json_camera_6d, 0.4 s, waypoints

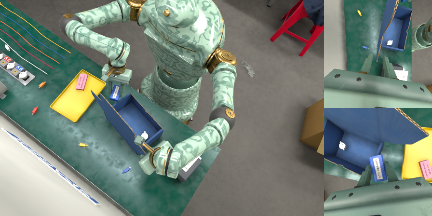R -197 -67 1031, -17 69 70, -97 -24 0, 38. L -51 162 846, -34 8 94, 75 -57 33, 30. Base. Camera 1078, 9 -38 -92
{"right": {"position": [-0.197, -0.067, 1.031], "rotation": [-0.168, 0.679, -0.714, -0.971, -0.239, 0.000], "gripper": 0.038}, "left": {"position": [-0.051, 0.162, 0.846], "rotation": [-0.564, -0.814, -0.137, 0.751, -0.575, 0.326], "gripper": 0.030}, "base": [0.000, 0.000, 0.000]}

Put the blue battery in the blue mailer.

{"right": {"position": [-0.132, 0.016, 1.007], "rotation": [-0.542, 0.499, -0.676, -0.774, -0.610, 0.171], "gripper": 0.034}, "left": {"position": [-0.051, 0.162, 0.846], "rotation": [-0.564, -0.814, -0.138, 0.750, -0.575, 0.325], "gripper": 0.030}, "base": [0.000, 0.000, 0.000]}
